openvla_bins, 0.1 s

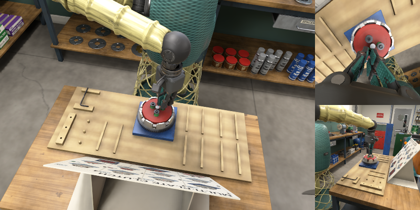R 28 -14 822, -8 62 78, -59 -66 46, 8. Camera 752, 8 -62 -78

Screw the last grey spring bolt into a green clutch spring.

129 129 127 125 154 160 0
